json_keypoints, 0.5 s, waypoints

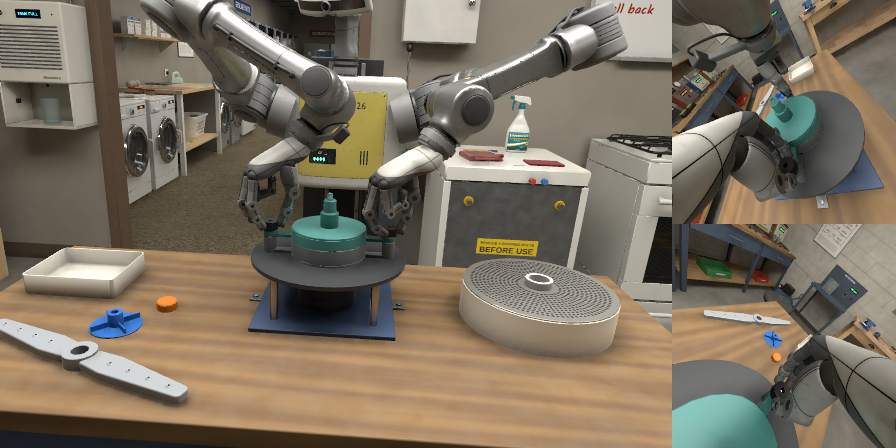R 551 -99 974, -1 0 -100, 33 -95 0, 18, tips 16 33 134, 26 67 135, 7 67 135, -11 44 62. L 552 112 974, -1 0 -100, -34 94 1, 18, tips 16 -33 134, 25 -69 135, 6 -67 135, -11 -45 61. Base. Camera 1382 57 1245, -95 -5 -31, -6 100 4
{"right": {"points": [552.6, -98.8, 1094.4, 545.1, -81.1, 974.4, 557.5, -117.1, 974.4], "thumb": [15.7, 32.7, 133.6], "index": [26.1, 66.8, 135.0], "middle": [6.9, 67.2, 135.1], "ring": [-10.7, 44.5, 62.3]}, "left": {"points": [553.8, 111.5, 1094.2, 545.9, 130.1, 974.3, 558.8, 93.9, 974.0], "thumb": [15.7, -33.1, 133.9], "index": [25.5, -68.5, 134.9], "middle": [6.1, -66.8, 134.8], "ring": [-10.7, -45.0, 61.1]}, "base": [0.0, 0.0, 0.000]}

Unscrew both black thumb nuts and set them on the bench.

{"right": {"points": [552.2, -98.5, 1094.7, 540.8, -93.3, 974.8, 561.5, -104.5, 974.6], "thumb": [15.7, 51.7, 127.6], "index": [23.7, 57.3, 131.9], "middle": [6.4, 57.3, 131.1], "ring": [-10.7, 46.5, 60.3]}, "left": {"points": [551.5, 111.1, 1094.3, 540.0, 117.2, 974.4, 561.5, 105.5, 974.2], "thumb": [16.6, -52.5, 127.4], "index": [23.8, -57.9, 132.0], "middle": [6.1, -58.7, 130.8], "ring": [-10.7, -46.0, 60.5]}, "base": [-0.6, 0.6, 0.000]}
